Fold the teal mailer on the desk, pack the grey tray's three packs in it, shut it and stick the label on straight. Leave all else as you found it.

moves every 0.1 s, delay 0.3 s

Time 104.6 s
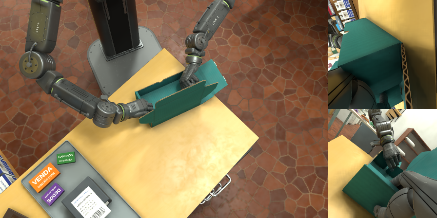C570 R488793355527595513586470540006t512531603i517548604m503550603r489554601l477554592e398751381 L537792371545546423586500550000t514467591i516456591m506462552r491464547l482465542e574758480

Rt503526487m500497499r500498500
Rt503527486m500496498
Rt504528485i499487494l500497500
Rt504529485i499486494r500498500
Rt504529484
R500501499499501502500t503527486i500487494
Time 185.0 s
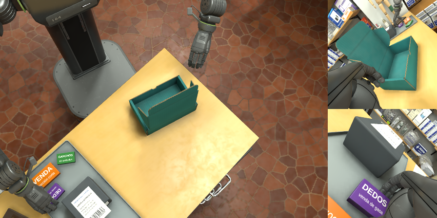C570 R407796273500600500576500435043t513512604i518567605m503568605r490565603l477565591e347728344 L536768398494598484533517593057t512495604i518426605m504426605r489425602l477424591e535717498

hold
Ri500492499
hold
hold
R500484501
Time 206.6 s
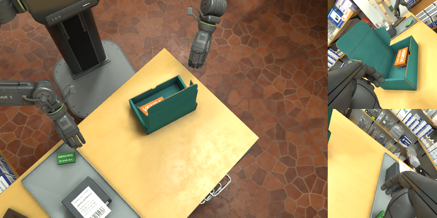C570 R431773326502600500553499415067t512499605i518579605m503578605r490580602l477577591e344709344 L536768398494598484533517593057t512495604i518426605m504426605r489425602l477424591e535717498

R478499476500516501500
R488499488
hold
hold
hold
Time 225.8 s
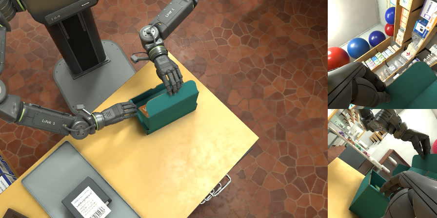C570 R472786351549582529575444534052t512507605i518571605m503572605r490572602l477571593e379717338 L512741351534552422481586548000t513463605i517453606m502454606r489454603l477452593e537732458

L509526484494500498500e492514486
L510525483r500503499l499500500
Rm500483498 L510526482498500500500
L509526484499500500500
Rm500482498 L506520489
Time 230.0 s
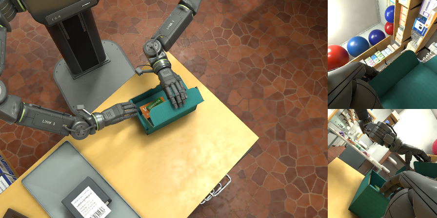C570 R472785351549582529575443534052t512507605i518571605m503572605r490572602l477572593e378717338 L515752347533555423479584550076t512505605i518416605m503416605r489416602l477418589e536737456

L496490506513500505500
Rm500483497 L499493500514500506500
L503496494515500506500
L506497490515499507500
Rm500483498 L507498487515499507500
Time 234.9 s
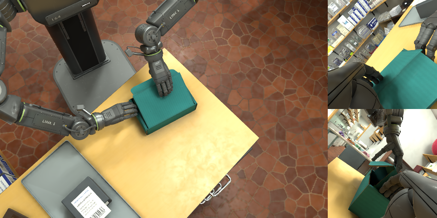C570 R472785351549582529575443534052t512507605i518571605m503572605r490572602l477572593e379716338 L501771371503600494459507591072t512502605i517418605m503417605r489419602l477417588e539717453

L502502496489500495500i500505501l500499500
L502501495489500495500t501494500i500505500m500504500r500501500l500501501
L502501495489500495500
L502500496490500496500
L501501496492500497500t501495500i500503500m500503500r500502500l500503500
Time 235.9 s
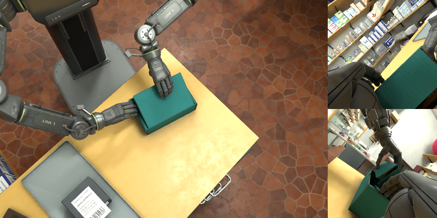C570 R472785351549582529575444534052t512507605i518571605m503572605r490572602l477572593e379716338 L503772367515593466462537585055t512494605i517428605m503424605r489427602l477427592e539724457

R500500500500500500500 L500500500t501493500i500504500m500503500r500501500l500503500
Li500505500m500503500l500503500
Lr500501500
Rm499487498 L499500500t501494500i500505500l500502500
Rm499488498 Lt501493499i500506499m500502499r500501500l500502500
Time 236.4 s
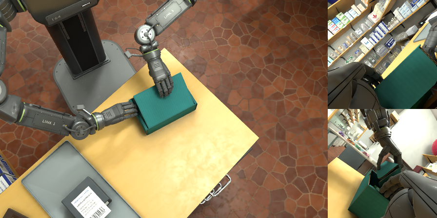C570 R473785351549582529575443534051t512507605i518571605m503570606r490572602l477572593e378716338 L503772367516592465463539584048t512490605i517430605m504429605r489428602l477431592e539725457

Rm500490498
L499501500m500502500r500501500
Rm500491498 L498506502497500499500i500505500
Rm500492498 L497511504495500498500r500501500
Rm500493498 L496515506493500497500t500496500
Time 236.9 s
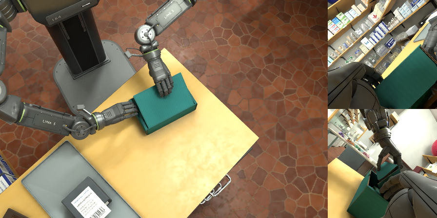C570 R473785351549582529574443534050t512507605i518571605m503568606r490572602l477572592e378716338 L503772367516592465463539584045t512488604i517431605m504431605r489429602l477435592e539725457

Rm500493498 L495515507494500497500t500498500i500504500m500501500
Rm500494498 L494512510500500500500t500499500i500503500
Rm500494498 L492507512508500504500t500499500
Rm500495499l500502499 L492505513514500506500t500499500i500503500m500501500
L492505513518500508500
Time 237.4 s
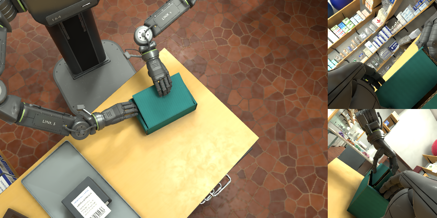C570 R473785351549582529575443534050t512507605i518571605m503568605r490572602l477573592e378716338 L502776369519589458464546581045t512489605i517431605m503431605r489430602l477435592e538729458

Rm500496500 L493508512519500508500t500503500i500499500m500500499r500499500l500493500e501486492
Rm500497500l499502499 L493510510519500509500m500500499
L495512507515500507500t500503500i500498500
Rm500498500 L497511504511500505500m500501501
L498508502
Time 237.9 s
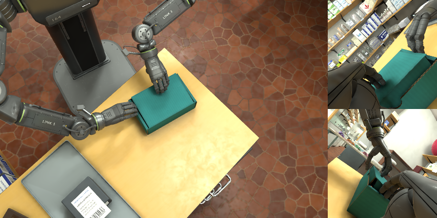C570 R473785351549582529575443534050t512507605i518571605m503569604r490572602l478572593e378716338 L499779375510597478461524589047t513489605i517430605m503429605r489430602l477431592e539727458

Rm500499501 Lm500502501
Li500501500
Rm500500501 Lm500503500
Lm500504500
hold
Rm500501500 L500493501
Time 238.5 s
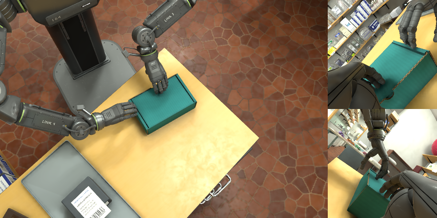C570 R472785351549582529575443534051t512507605i518571605m503569605r490572602l477572593e378716338 L498782376505599490460511591050t512491605i517430605m503428605r489429602l477428592e538725455

L500476501m501505500
R498493500 L500459500m501502500
R495478499e489488500 L499450501m500499500
R492464497m500501500 L499457501m500498500
R490456497e481477500 L499473501
R491454497e480473502 L499488501m500499500
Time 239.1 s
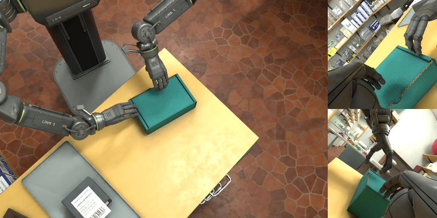C570 R472784351549582529575443534052t512507605i518571605m503571605r490572602l477572593e378716338 L498774376504599490459511591048t512491605i517430605m504432605r489429602l477428592e539722456

R491454497
R493463498
R495477499
hold
hold
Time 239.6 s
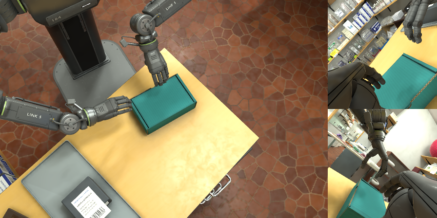C570 R469766349549583528575444534052t512507605i518571605m503572605r490572602l477572593e370706339 L498765376504599491460510591049t512491605i517430605m504430605r489429602l477428592e539717457

hold
hold
hold
L499499501
L499498501
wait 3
R502500500499506504500t500503500i500497500m500497500r500497500l500501499
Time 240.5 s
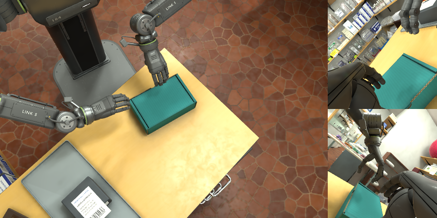C570 R468762349549582529575444534052t512507605i518571605m503572605r490572602l477572593e368702339 L498765376504599490460511591049t512491605i517430605m504430605r489429602l477428592e539717457

R505501499497512509500t500505500i500495500m500495500r500495500l500499499
R507502500496516512500i500495500l499499499
R508502500495518513500t500505500i500495500m500495500r500495500l499501499
R509502499495518513500t500504500i500495500m500495500r500495500l499502498
R508503498495518513500t500504500i500495500m500495500r500495500
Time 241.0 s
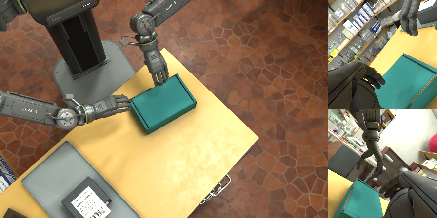C570 R469763349547585525579447530048t512509605i518569605m503569605r490570602l478570593e368700340 L498765376505599491460511591049t512491605i517430605m504430605r489429602l477428592e539717457

R508503499495518513500t500504500i500495500m500495500r500495500l499507498
R508502499495518513500t500504500i500495500m500495500r500495500
R508502499495518513500t500504500i500495500m500495500r500495500l500504500
R508503499496517512500t500504500i500495500m500495500r500495500
R505502499497512509500t500504500i500495500m500495500r500495500
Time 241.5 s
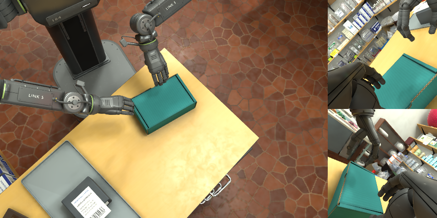C570 R473765347532594507594468508033t513516605i518561605m503561605r490562602l477573592e373692342 L498765376505599491460511591049t512491605i517430605m504430605r489429602l477428592e539717457

R502501500t500504500i500495500m500495500r500495500
Rt500505500i500495500m500495500r500495500
Rt500505500i500495500m500495500r500495500
Rt500504500i500495500m500495500r500495500
Rt500505500i500496500m500496500r500495500
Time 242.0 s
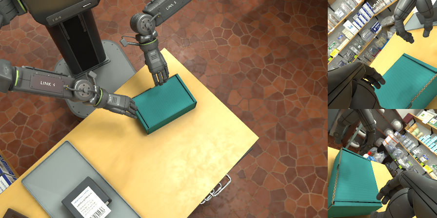C570 R475766346519598499598481491019t513521605i518553605m504554605r490554602l477575592e383683346 L498765377504599490460511591049t512491605i517430605m504430605r489429602l477428592e539717457

Rt500505500
Rt500505500 B500500498
Rt500501500i500499500 B502498491
Rt500505498i500496499m500498499 B505495478
Rt500501500i500499500m499500500l500497500 B508491464
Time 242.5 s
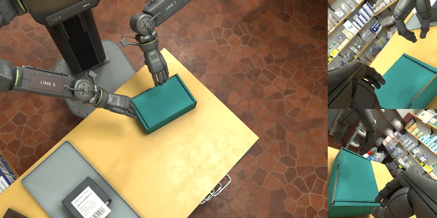C570 R475766346519598498598481491006t513528605i518547605m504548605r490547602l477575592e384683346 L498765376504599490460511591049t512491605i517430605m504430605r489429602l477428592e539717457

Rt500505499i500498499m500499500l500492500 B510488452
Rt500507498i500497499m500499500l500487500 B512485443
Rt500499500i500502500m500501500r500501500l500483500 B513484435
Rt500498501m500501500l500484500 B514483430
Rt500497501l500490500 B515482427
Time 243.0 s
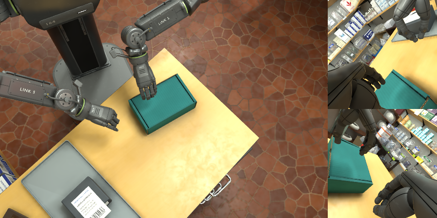C570 R459766333518598496596481479000t513533604i518545605m503547605r490547602l477569592e371683345 L485765360503599490471510595049t512491605i517430605m504430605r489429602l477428592e537717439

Rl500493499 B515482428
Rr500499500 B514483431
B512484437
B511486445
B509489456
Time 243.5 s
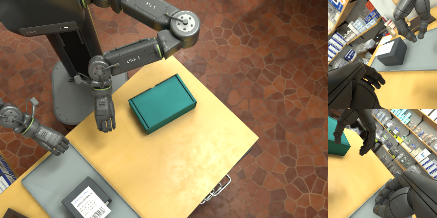C570 R423766315517598492588481456002t513532604i518547605m503547605r490548602l477551592e337683348 L455765334501599490495510599049t512491605i517430605m504430605r489429602l477428592e523717395

B507493468
B504496482
hold
hold
L516499487497505503500t500498500i500502500m500502500r500502500l500502500 B500500500
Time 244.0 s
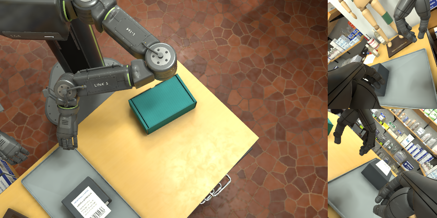C570 R390766307515598489577481440003t513532604i518547605m503547605r490547602l476549591e314683355 L426765319499599490515510598049t513491605i517430605m504430605r489429602l477428592e505717366

L530500472494510506500t500495500i500505500m500505500r500505500l500505500
L541500461492513508500l500505500
L545500458491514509500t500495500i500505500m500505500r500505500l500505500
L547500457491514509500i500502500m500501500
L546500457491514509500t501488498i500507499m500503499
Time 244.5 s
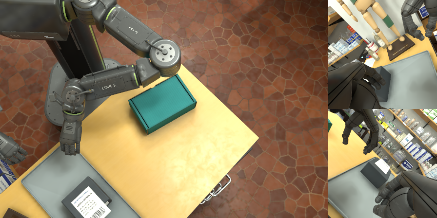C570 R390766307515598488577481439003t513532604i518547605m503547605r490547602l476549591e313683356 L431765313494599487522514597043t513489605i517433605m504433605r489432602l477431592e508717369

L545499459491514509500t500498500i500502500m500501500r500501500
L543499460491513509500t500501500i501500500
L541498461491511508500i500498501
L541498461491510508500e495517493
L540498461491511508500i500499500e491530488
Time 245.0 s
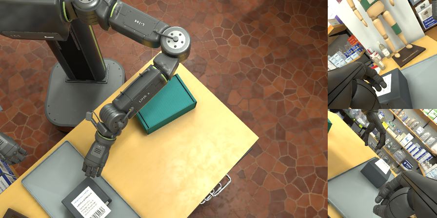C570 R390766307515598488577481439003t513532604i518547605m503547605r490547602l476549591e313683356 L449766295477595480539528587030t513480604i517439605m504437605r489436602l477435592e516718381

L542498460491512509500
L537498464491512508500
L524498477493508506500
hold
hold
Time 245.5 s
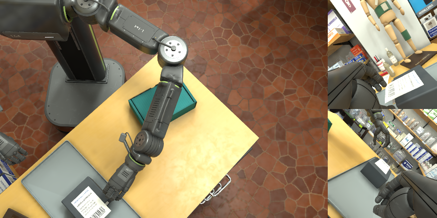C570 R390766307515598488577481439003t513532604i518547605m503547605r490547602l476549591e313683356 L467765277462589475549543576035t513484604i518437605m504437605r489436602l477435592e513725377

hold
hold
hold
hold
L498499501
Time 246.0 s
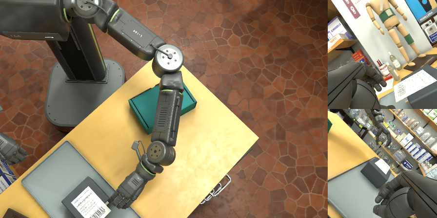C570 R390766307515598488577481439003t513532604i518547605m503547605r490547602l476549591e313683356 L471765273457586473551548571035t513484604i518436605m504437605r489436602l477435592e509730373

hold
L498499501
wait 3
L497507500494500504500
L496515500488501508500e493531505
L496522499483501511500e487545505
L498524499482501512500e482550504
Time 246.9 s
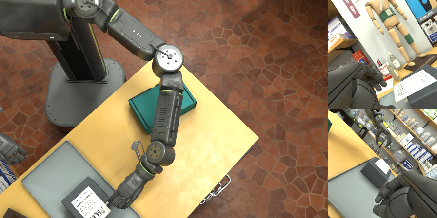C570 R390766307515598488577481439003t513532604i518547605m503547605r490547602l476549591e313683356 L471765273457586473551548571035t513484604i518436605m504437605r489436602l477435592e509730373

L498525498482500513500e475551501
L496525497483500513500e469548497
L491523492486499510500e465539489
L486520487490499507500e463528482
L482513484494500504500e465517479
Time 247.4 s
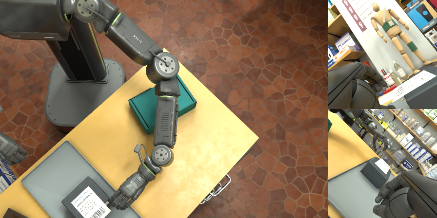C570 R390766307515598488577481439003t513532604i518547605m503547605r490547602l476549591e313683356 L469773271444571457543569558035t513484604i518436605m504437605r489436602l477435592e504746375

L481506484e470509479
L482501485e475504481
L485499487e479501483
L490499492
L494498496
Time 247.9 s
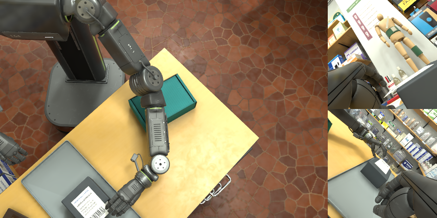C570 R390766306515598488577481439003t513532604i518547605m503547605r490547602l476549591e313683356 L463780265437558448535581547035t513484604i518436605m504437605r489436602l477435592e490758369

hold
L499498501
hold
hold
hold
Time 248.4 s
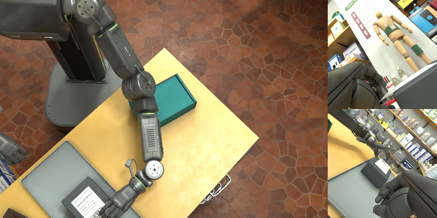C570 R390766307515598488577481439003t513532604i518547605m503547605r490547602l476549591e313683356 L459780261437558448535581547035t513484604i518436605m504437605r489436602l477435592e485759365

hold
hold
L500499502
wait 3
L498498502t500497500i500503500m500503500r500503500l500503500
L497498502t500495500i500505500m500505500r500505500l500505500
Li500505500l500505500
Lt500496500i500505500m500505500r500505500l500505500
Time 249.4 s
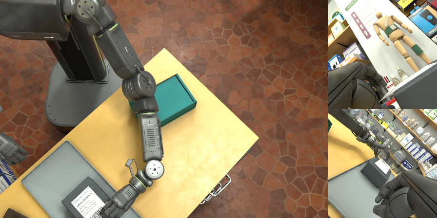C570 R390766307515598488577481439003t513532604i518547605m503547605r490547602l476549591e313683356 L460780262437558447535581547035t513484604i518436605m504437605r489436602l477435592e485759365

Lt500496500i500505500m500505500r500505500l500505500
Li500505500m500505500r500505500l500505500
Lt500496500i500505500m500505500r500505500l500505500
Lt500496500i500505500m500505500r500505500l500505500
Lt500496500i500506500m500505500r500505500l500505500
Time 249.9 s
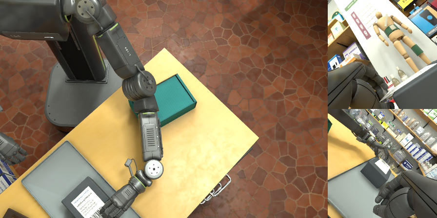C570 R390766307515598488577481439003t513532604i518547605m503547605r490547602l476549591e313683356 L459780262437558447535581547023t513479604i518443605m504444605r489443602l476442592e485759365

Lt500496500i500506500m500505500r500505500l501505500
Lt500496500i500506500m500505500r500505500l501505500
Lt500496500i500506500m500505500r500505500l500505500
Lt500496500i500505500m500501500r500505500l500505500
Lt500495500r500504500
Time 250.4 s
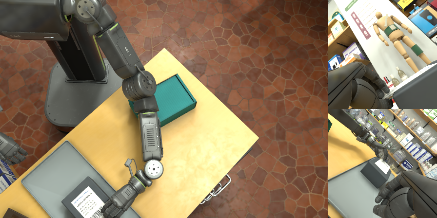C570 R390766307515598488577481439003t513532604i518547605m503547605r490547602l476549591e313683356 L459780262437558447535581547008t513473604i518452606m504452605r489451602l477450592e485759365

Lt500495500i500502499m500500499r500503500
Lt500497500i499503499m500501500r500502500l500501500
L498496501t500495498i499507498m500503499r500505500l500504500
L498489501t500490496i499509497m500504498
L498483501
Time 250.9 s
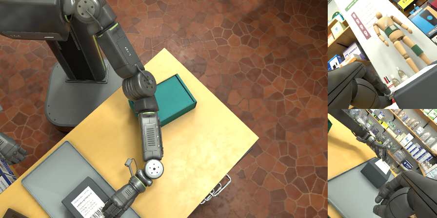C570 R390766307515598488577481439003t513532604i518547605m503547605r490547602l476549591e313683356 L459780262437558447535581547003t513469605i518455606m504453606r489457602l477456592e485759365

L499479502t501492497m500503499
L500476503
L499473504
L497469504
L495465505
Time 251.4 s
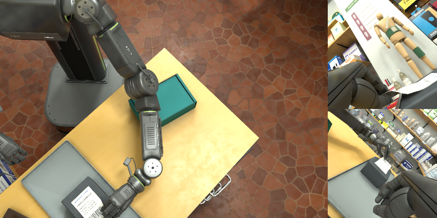C570 R390766306515598488577481439003t513532604i518547605m503547605r490547602l476549591e313683356 L459775262437558448535581547000t513466604i518458605m503455605r489462602l477460592e487758366

L494462506
L493461506e515486504
L495467506
L496479504
hold
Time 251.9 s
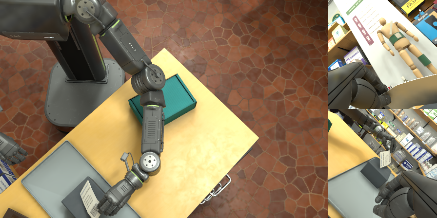C570 R390766306515598488577481439003t513532604i518547605m503547605r490547602l476549591e313683356 L458761263438558447535581547000t513467604i518459605m503455605r489462602l477460592e493756369

hold
hold
hold
B500500506
B499501516
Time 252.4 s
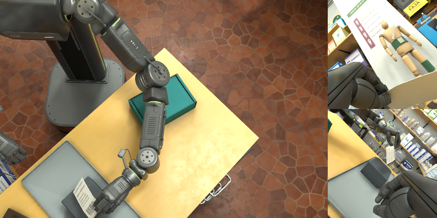C570 R390766306515598488577481439003t513532604i518547605m503547605r490547602l476549591e313683356 L457754264437558447535581547000t513467604i518459605m503455605r489462602l477460592e497752370

B498503528
B498504539
B498504548
B497504557
L499499501 B497505564
